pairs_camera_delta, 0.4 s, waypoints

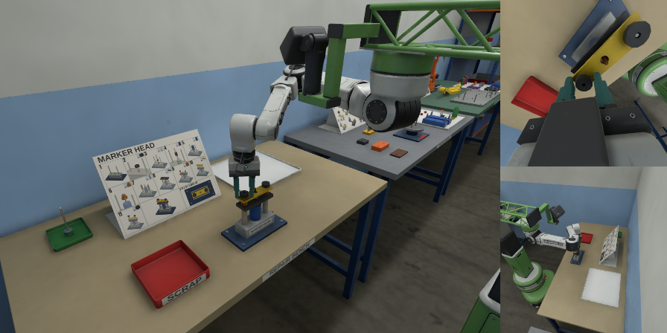R -19 86 954, 0 89 45, 100 -4 9, 37. Base. Camera 1484, 0 -89 -45

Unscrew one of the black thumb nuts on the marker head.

position x=+0 y=+0 z=+0 rotation rx=+0.0 ry=-0.1 rz=-0.1 grip=-37 | base forward=+0 left=+0 turn_left=+0.0
